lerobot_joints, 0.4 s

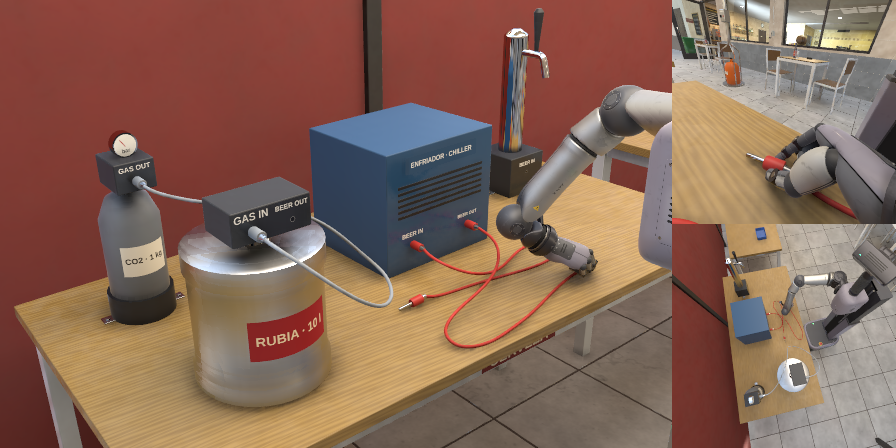R joints 89 22 35 76 102 90 52, 411 -282 13, 12 -66 -74, -98 -19 0, 4, tips 13 27 104, 13 51 105, 6 37 54, -8 34 49. Torso joints 762. Base. Camera -375 964 749, 72 -56 -41, -62 -78 -4
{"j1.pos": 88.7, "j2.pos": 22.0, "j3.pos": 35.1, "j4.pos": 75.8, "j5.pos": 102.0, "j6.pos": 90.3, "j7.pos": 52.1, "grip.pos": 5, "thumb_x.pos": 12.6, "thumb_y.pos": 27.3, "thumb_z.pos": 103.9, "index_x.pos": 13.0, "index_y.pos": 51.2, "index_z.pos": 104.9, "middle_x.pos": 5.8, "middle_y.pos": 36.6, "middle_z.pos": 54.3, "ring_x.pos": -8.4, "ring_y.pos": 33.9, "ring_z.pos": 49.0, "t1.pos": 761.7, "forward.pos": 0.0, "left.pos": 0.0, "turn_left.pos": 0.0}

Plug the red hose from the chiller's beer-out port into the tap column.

{"j1.pos": 93.7, "j2.pos": 24.3, "j3.pos": 34.3, "j4.pos": 82.2, "j5.pos": 99.8, "j6.pos": 90.0, "j7.pos": 52.5, "grip.pos": 0, "thumb_x.pos": 16.6, "thumb_y.pos": 52.3, "thumb_z.pos": 92.9, "index_x.pos": 18.0, "index_y.pos": 26.0, "index_z.pos": 92.9, "middle_x.pos": 5.8, "middle_y.pos": 37.6, "middle_z.pos": 52.6, "ring_x.pos": -8.4, "ring_y.pos": 34.4, "ring_z.pos": 48.0, "t1.pos": 761.7, "forward.pos": 0.2, "left.pos": 0.0, "turn_left.pos": 0.0}
